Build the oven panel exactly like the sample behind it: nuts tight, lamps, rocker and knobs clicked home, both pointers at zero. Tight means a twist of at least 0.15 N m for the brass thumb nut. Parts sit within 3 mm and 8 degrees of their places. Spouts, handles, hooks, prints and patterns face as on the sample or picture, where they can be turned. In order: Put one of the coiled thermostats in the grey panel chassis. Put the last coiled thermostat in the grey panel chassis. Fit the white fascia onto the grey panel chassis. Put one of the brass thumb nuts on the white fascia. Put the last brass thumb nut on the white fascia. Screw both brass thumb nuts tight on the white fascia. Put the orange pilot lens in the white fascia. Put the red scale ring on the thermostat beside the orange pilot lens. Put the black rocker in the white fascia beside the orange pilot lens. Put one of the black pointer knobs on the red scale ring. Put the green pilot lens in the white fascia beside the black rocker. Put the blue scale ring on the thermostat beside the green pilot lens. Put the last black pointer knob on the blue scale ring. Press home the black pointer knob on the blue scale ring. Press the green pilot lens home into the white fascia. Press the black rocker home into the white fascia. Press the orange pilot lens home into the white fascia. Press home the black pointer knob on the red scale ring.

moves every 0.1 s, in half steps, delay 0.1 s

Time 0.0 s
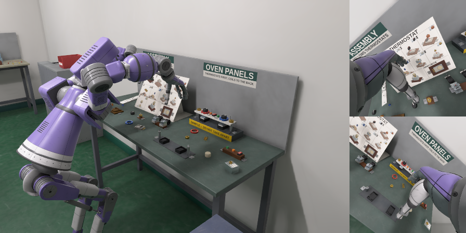C521 R500599561500600500566500575096t515488623i521606624m504606625r487607622e426557498 L453604678500600500434500425096t515512623i521394624m504394625r487393622e370582683

hold
R500496500e497492503 L500496500
R500486500e491472511 L500486500e509506500
R498474499e486452516 L498472499e514506498
R498462499e486440516 L498462499e513496495
R499452497e489440510 L498450499e512482492
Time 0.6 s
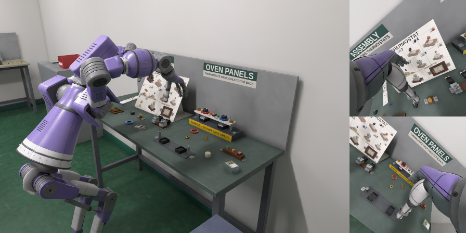C521 R500595561500600500566500575096t515488623i521606624m504606625r487607622e424552500 L453600678500600500434500424096t515512623i521394624m504394625r487393622e371582683

R501442498e494444508 L501440498e514474489
R500446500501500498500e497452503 L500446500501500498500e511472490
R500454500e498456499 L500456500e506472492
R500456500e499456497 L500458500e506470492
R500456500e500454500 L500456500e507468490
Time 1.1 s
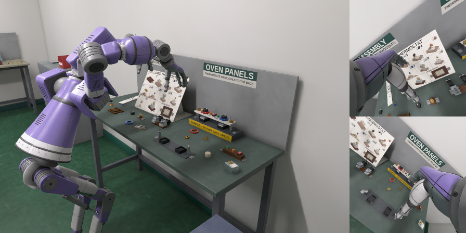C521 R499582560501600500566499575096t515488623i521606624m504606625r487607622e422538502 L453586677501600500434501425096t515512623i521394624m504394625r487393622e374576681

R500456500e500454500 L500454500e507466490
R500456500e500454500 L500454500e507466490
R500452500e500454500 L500454500e507464490
R500454500e500452500 L500454500e505464489
R500454500e500450500 L500454500e505464489
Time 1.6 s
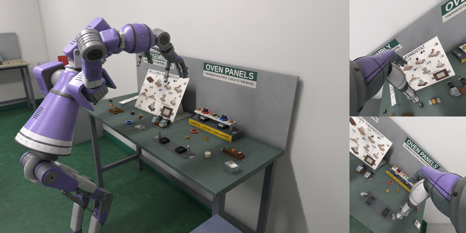C521 R500572560501600500566499575096t515488623i521606624m504606625r487607622e422527502 L453575677501600500434501425096t515512623i521394624m504394625r487393622e376568678

R500456500e500450500 L500454500502500501500e506466487
R500456500e500450500 L500458500e506468487
R500460500e500448500 L502460501e506470487
R502468501e502448501 L502470501e503476488
R501480503499500502500e504458500 L502482501e505488489
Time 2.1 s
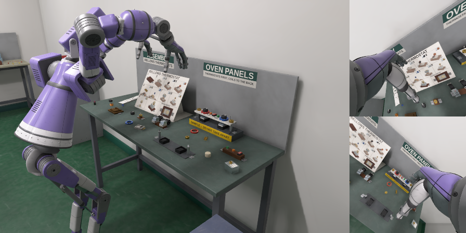C521 R499559560501600500566499575096t515488623i521606624m504606625r487607622e422514502 L453563678501600501434501425096t515512623i521394624m504394625r487393622e377559675

R501494503e505478503 L501498503497500501500e506504492
Le506508496
L500502500
R500496500
hold
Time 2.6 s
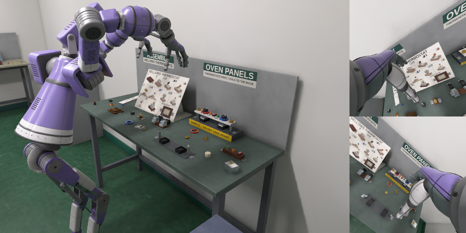C521 R500558561500600500566500575096t515488623i521606624m504606625r487607622e423508502 L453563678500600499434500425096t515512623i521394624m504394625r487393622e378559674

hold
L499502502500502500500
L496514509497506501500
L488534521495514502500
L479556532492520503500
L467576538489528504500
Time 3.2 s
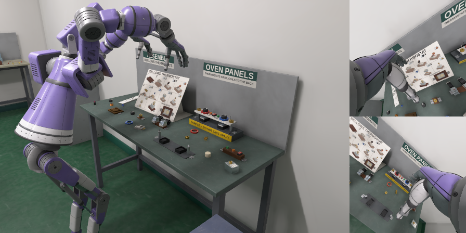C521 R500558561500600500566500575096t515488623i521606624m504606625r487607622e423508502 L452566679499600498431498428096t515512623i521394624m504394625r487393622e376561675

L457590542488534501500
L442604544489538499500
L427616543490540498500
L417618537491540496500
L403620528495542496500
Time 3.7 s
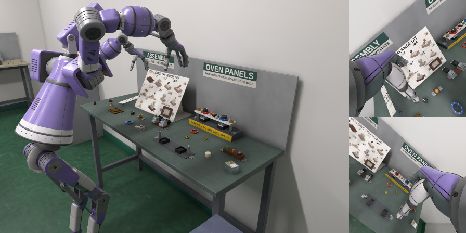C521 R500558561500600500566500575096t515488623i521606624m504606625r487607622e423508502 L440590689497599490413492452096t515512623i521394624m504394625r487393622e358582684

L396614516498542495500
L390604504503540495500
L390590495505538494500
L394578486507538494500
L404564478508534497500e383504477
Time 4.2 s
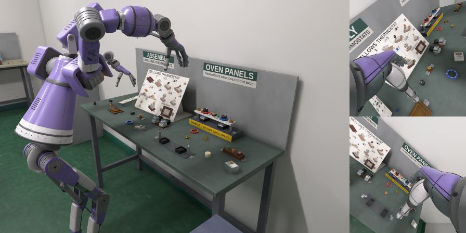C521 R500558561500600500566500575096t515488623i521606624m504606625r487607622e423508502 L413618692499600491401497486096t515512623i521394624m504394625r487393622e324600683

L413552473508532497500
L428538474507528499500
L444528474504522500500
L457520478504518500500
L472512485503512499500
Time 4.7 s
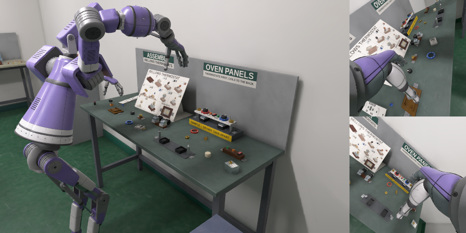C521 R500558561500600500566500575096t515488623i521606624m504606625r487607622e423508502 L394630687500600498401500511096t515512623i521394624m504394625r487393622e299599677

L484506491502506501500
L496502498500502500500
L500500500
hold
hold
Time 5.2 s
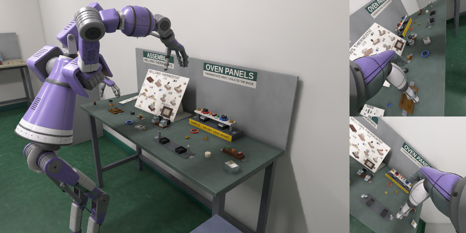C521 R500558561500600500566500575096t515488623i521606624m504606625r487607622e423508502 L389632684500600500402500519096t515512623i521394624m504394625r487393622e295597675

hold
R501504503503498499500
R504510511506494501500e509506495
R507518519511490501500e519512493
R510526527516486499500e525518489
R512534536523482497500e532526484
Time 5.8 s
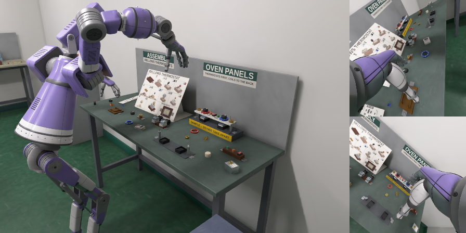C521 R500560563500600504563497578096t515488623i521606624m504606625r487607622e425509501 L388632684500600500402500519096t515512623i521394624m504394625r487393622e295597675

R514538542528482497500e541534482
R518546548530482496500e549542481
R522550552534484494500e552550482
R523558555536488494500e556558484
R524566557536494493500e560568484
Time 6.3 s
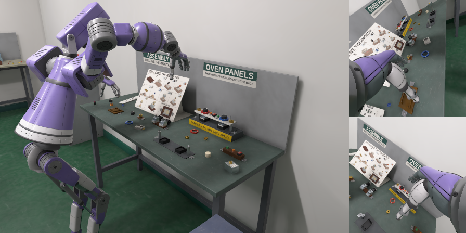C521 R504568574500597525551479583096t515488623i521606624m504606625r487607622e436518497 L389632684500600500402500519096t515512623i521394624m504394625r487393622e295597675

R527576556534500494500e563576487
R528590555529506494500e563584492
R521608554521510497500e563592498
R511628553513514501500e562602504
R494646552501516507500e557606511
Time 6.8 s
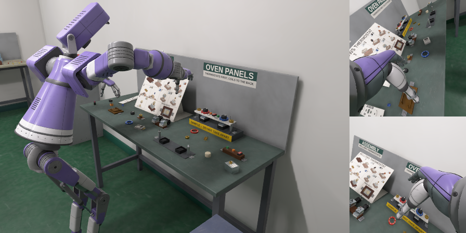C521 R510588589504586552548453574096t515488623i521606624m504606625r487607622e452538495 L389632684500600500402500519096t515512623i521394624m504394625r487393622e295597675

R474658552489512510500
R460654552478506510500e546610525
R456634557472500504500
R455604563468492498500
R461574566468484492500
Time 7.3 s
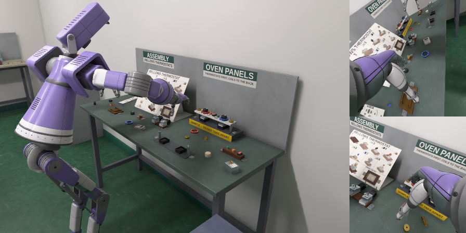C521 R504629604502590543558463573096t515488623i521606624m504606625r487607622e465566501 L389632684500600500402500519096t515512623i521394624m504394625r487393622e295597675

R457550568467474491500
R446538570467464491500
R431528569468452494500
R417520565470444497500e518560576
R408508561475438497500e511558580
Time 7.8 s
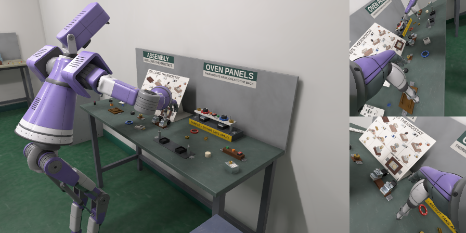C521 R490643620501599516534484593096t515488623i521606624m504606625r487607622e471588517 L389632684500600500402500519096t515512623i521394624m504394625r487393622e295597675

R402498554478434499500e508552579
R401486547483430499500e507542580
R405480540489428499500e502534576
R411474530494430499500e499526570
R418472524497432501500e497522569
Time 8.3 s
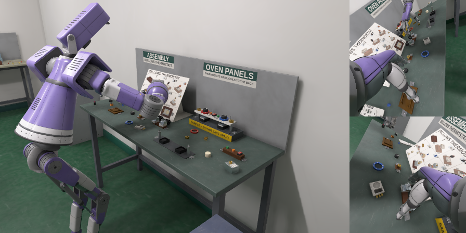C521 R465642633499600498476501597096t515488623i521606624m504606625r487607622e473601537 L389632684500600500402500519096t515512623i521394624m504394625r487393622e295597675

R425472518500436500500e496518562
R436472515502442501500e496514556
R447474509503452499500e496508547
R458478505504460502500e496508538
R470482504504470502500e496504529
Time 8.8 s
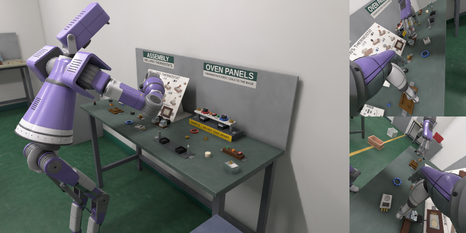C521 R447635637500600498429502571096t515488623i521606624m504606625r487607622e472605552 L388632684500600500402500519096t515512623i521394624m504394625r487393622e295598675

R479490502502480501500e495502520
R490494502502490501500
R497498501500496500500
hold
R500500500
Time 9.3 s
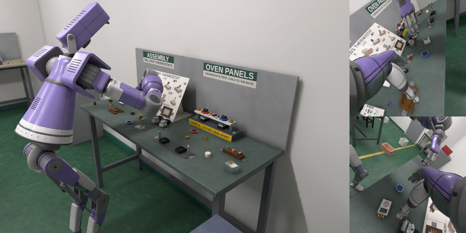C521 R442632637500600500418500558096t515488623i521606624m504606625r487607622e471605557 L388632684500600500402500519096t515512623i521394624m504394625r487393622e295597675

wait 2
Ri501500500r500495501
Rm501500500r500472499
Ri502500500m502500500r501440477
Rr502441452
Rr505465447
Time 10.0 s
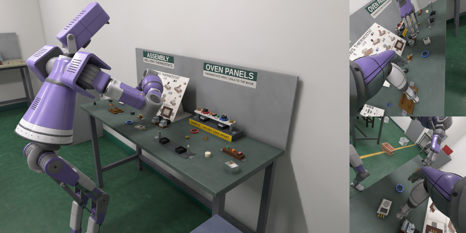C521 R442632637500600500418500558096t515488623i522606624m505606625r486575620e471605557 L389632684500600500402500519096t515512623i521394624m504394625r487393622e295597675

hold
hold
Rr500500497
B501501497
B505506484
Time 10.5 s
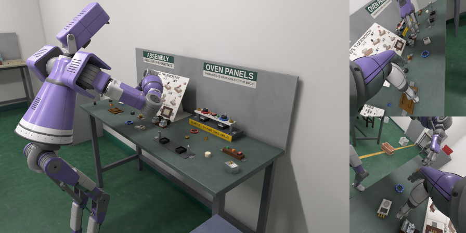C521 R442632637500600500418500558096t515488623i523606624m506606625r490540567e471605557 L389632684500600500402500519096t515512623i521394624m504394625r487393622e295597675

B511512466
B516517453
B517519449
B514516459
B507509477
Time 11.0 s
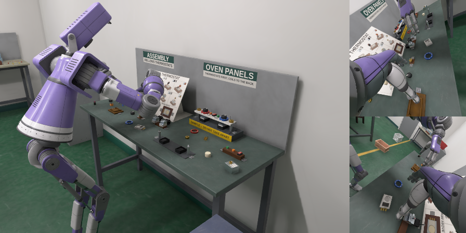C521 R449632635500600500426500567096t515488623i523606624m506606625r490540567e468605551 L401632688500600500405500530096t515512623i521394624m504394625r487393622e307597690

hold
hold
hold
hold
hold
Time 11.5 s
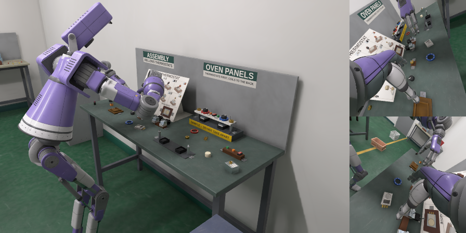C521 R451632634500600500429500570096t515488623i523606624m506606625r490540567e466605550 L405632688500600500406500534096t515512623i521394624m504394625r487393622e311597695

hold
hold
R511508509t500504501i501493501m500496500
R525520522t500509501i501487501m500490500
R545536541t500511501i500486501m500488500
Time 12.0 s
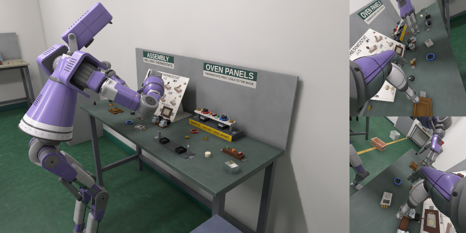C521 R452632635500600500429500570096t515488623i523604625m506606625r490540567e466605550 L405632688500600500406500534096t515512623i521394624m504394625r487393622e311597695

R562548553t500513500i500488500m500488500
R566552557t500512500i500488500m500488500
R563550553t500513500i500489500m500488500
R547538541t500514500i500489500m500488500
R533526528t500512500i500495500m500488500
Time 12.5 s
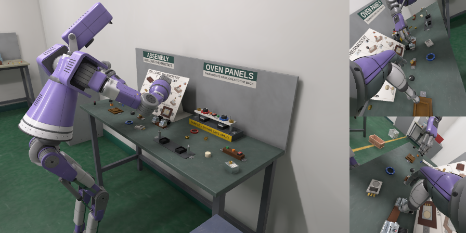C521 R464643646499600500429500570066t515505624i524584626m506589625r490540567e465606564 L405632688500600500406500534096t515512623i521394624m504394625r487393622e311597695

R519514516t500509500i500495500m500495500
R510506507t500502500i500496500m501495500
Rt500502500m501497500
Rt500505499i500496499m500495499r500500499
Rt500501500i500499500m500498500
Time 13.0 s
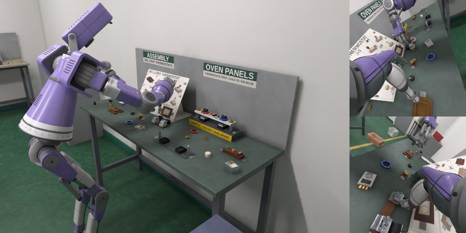C521 R470647651500600500429500570041t515519624i524574626m507575625r490540567e464606569 L405632688500600500406500534096t515512623i521394624m504394625r487393622e311597695

hold
R500502500i500501500
R500506500
R500514500
R498524499
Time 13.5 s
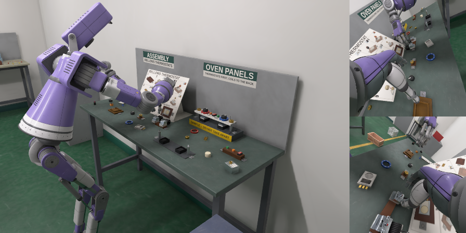C521 R470648651500600500429500570039t515520624i524573625m507573625r490540566e464606569 L405632688500600500406500534096t515512623i521394624m504394625r487393622e311597695

R498532499
R500536500
R500534500
R500530500
R500526500
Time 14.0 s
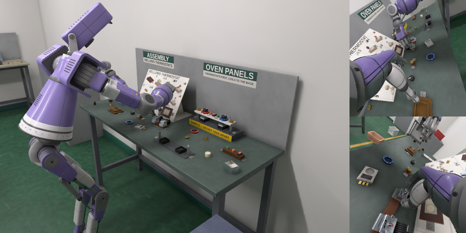C521 R470656651500600500429500570039t515520624i524573625m507573625r490540566e462609570 L405632688500600500406500534096t515512623i521394624m504394625r487393622e311597695

R500520500
R500512500
R500506500
hold
hold
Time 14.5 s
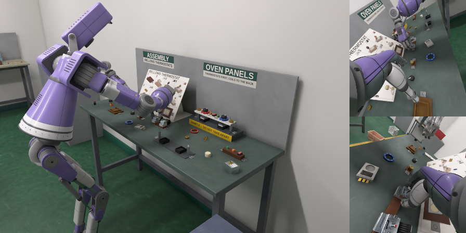C521 R470660651500600500429500570039t515520624i524573625m507573625r490540566e461610570 L405632688500600500406500534096t515512623i521394624m504394625r487393622e311597695

hold
Rt500506500i500495500m500495500
Rt500510500i500490500
Rt500505500i500494500m500495500
Rt500504500i500496500m500495500
Rt500502500i500499500m500499500
Rt501509498i499496499m500497499r500500499
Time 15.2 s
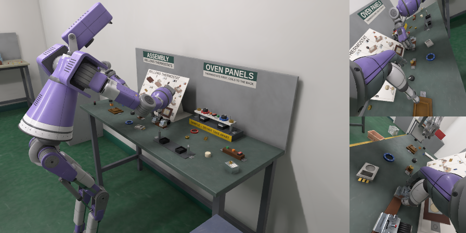C521 R470660651500600500429500570028t515524625i524567625m507568626r490540566e461610570 L405632688500600500406500534096t515512623i521394624m504394625r487393622e311597695

Rt501516496i499493498m499495498r500500497
Rt502519495i499491498m499493497
R500496500m499492497r500500497
R500488500i499490498r500500497
R501468498m500492497
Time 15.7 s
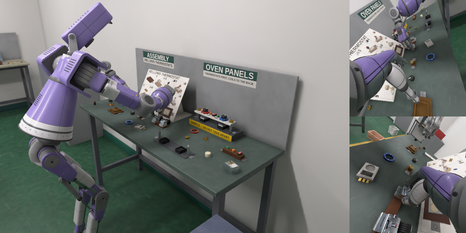C521 R470660651500600500429500570026t515527624i524567626m506568625r490540563e461610570 L405632688500600500406500534096t515512623i521394624m504394625r487393622e311597695

R501442494r500500497
R504424478500502500500
R510426450t502518495r500501497e524474447
R517442424499504502500
R522466404499504502500
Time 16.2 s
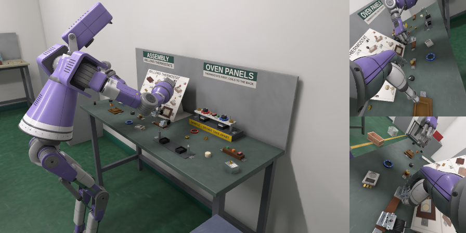C521 R471646646501600500429500571025t515527624i524566626m506567625r490541559e465606564 L405632689500600500406500534096t515512623i521394624m504394625r487393622e311597695

R524486395499504502500i498490497r499501499
R523496392500504500500
R524498395500504500500
R524500395499504502500r500501499
R525500393499504502500
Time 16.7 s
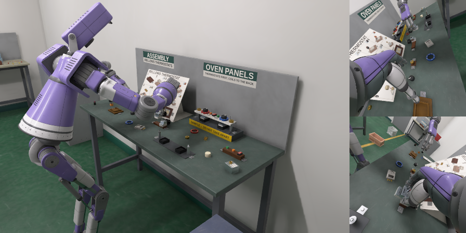C521 R478641621501600500432500573025t515527624i523566626m506567625r489542557e466603540 L405632688500600500406500534096t515512623i521394624m504394625r487393622e311597695

R523500392500504500500
R523502392500504500500e481460412
R524502395499504502500
R523516403499504502500
R518540422
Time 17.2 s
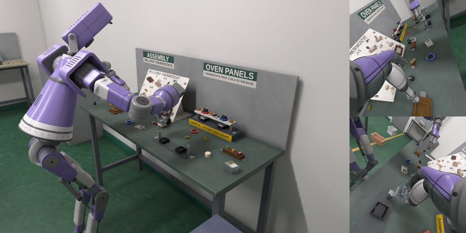C521 R484642593500600500435500576025t515527624i523566626m506567625r490543556e462595517 L405632688500600500406500534096t515512623i521394624m504394625r487393622e311597695

R510556450498502499500
R506548478
R501532494
R500518500
hold
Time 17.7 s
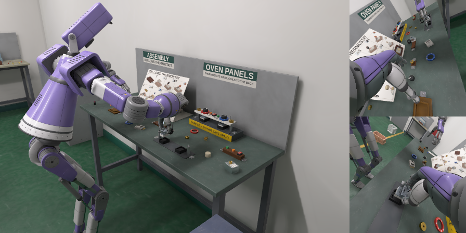C521 R487652582500600500436500577025t515527624i523566626m506567625r490543556e459594511 L405632688500600500406500534096t515512623i521394624m504394625r487393622e311597695

R499504502
hold
hold
hold
hold
R500502500501502503500
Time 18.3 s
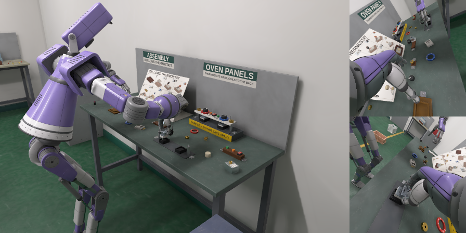C521 R487653582500600500436500577025t515527624i523566626m506567625r490543556e458594511 L405632688500600500406500534096t515512623i521394624m504394625r487393622e311597695

R501506503501504503500
R499512502
R500518500
R500520500
R500518500
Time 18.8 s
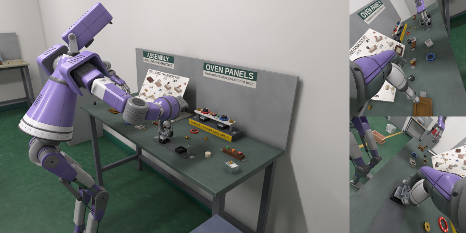C521 R487656582499600500437499578025t515527624i523566626m506567625r490543556e458596511 L405632688500600500406500534096t515512623i521394624m504394625r487393622e311597695

R500514500
R500512500
R500508500
R500504500
R500502500
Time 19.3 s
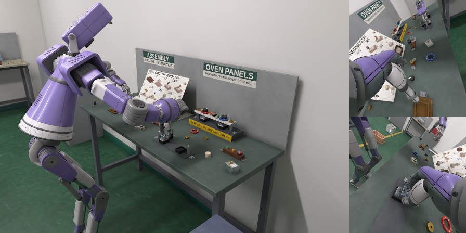C521 R487659582499600500437499578025t515527624i523566626m506567625r490543556e458597512 L405632688500600500406500534096t515512623i521394624m504394625r487393622e311597695

hold
hold
hold
Rt500509498i500495499m500496499
Rt500501500i500499500m500499500
Rt500499500i500501500m500501500
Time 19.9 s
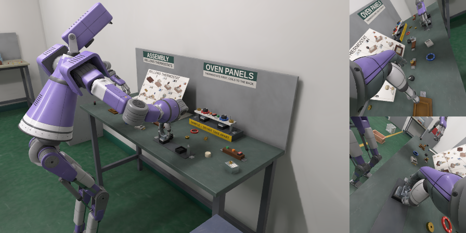C521 R487659582499600500437499578026t515526625i524567626m506568625r490543556e458598512 L405632688500600500406500534096t515512623i521394624m504394625r487393622e311597695

Rt500499500i500502500m500502500
Rt500498500i500503500m500502500
Rt500498500i500503500m500503500
Rt501496500i500505500m500504500r500499504
Rm500503500r500499505
Ri500502500r500499505
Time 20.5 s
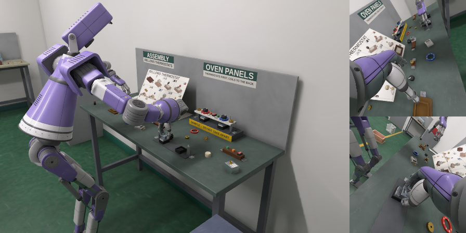C521 R487659582499600500437499578034t514522625i524571626m506571625r490543556e458598512 L405632688500600500406500534096t515512623i521394624m504394625r487393622e311597695

Rr500499505
R500496500r500499505
R500488500r500499504
R500474500
R500460500
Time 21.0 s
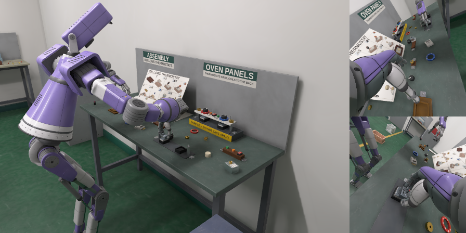C521 R487658582499600500437499578038t515520625i524573626m506573625r490541565e458597512 L405632688500600500406500534096t515512623i521394624m504394625r487393622e311597695

R498454519
R496452551500496500500
R496462584500492500500
R495480601500490500500
R494494608500490500500e528530592
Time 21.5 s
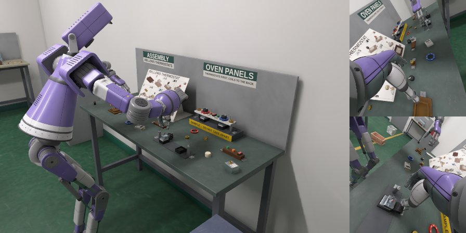C521 R486647594499600500435499576038t515520625i524573626m506573626r490541566e461597517 L405632688500600500406500534096t515512623i521394624m504394625r487393622e311597695

R494498608500492500500e526522596
R495498610501492498500
R494502608500492500500
R494500603501492498500
R493500596501492498500
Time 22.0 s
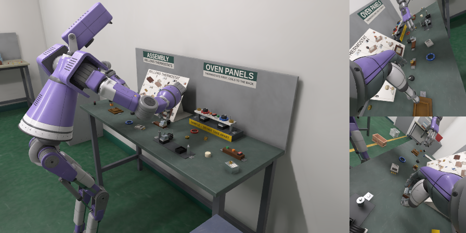C521 R484647622499600500429499570038t515520625i524573626m506573626r490541566e467604543 L405632688500600500406500534096t515512623i521394624m504394625r487393622e311597695

R495504577501492498500
R496512551
R500514524
R501510507
hold
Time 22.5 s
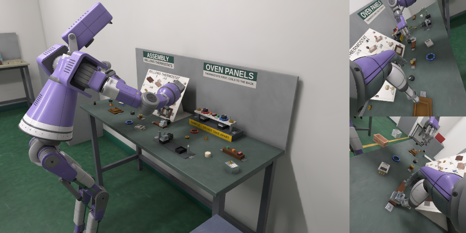C521 R483649636500600500426500567038t515520625i524573626m506573626r490541566e467604560 L405632688500600500406500534096t515512623i521394624m504394625r487393622e311597695

hold
R500502500
hold
hold
R501506498
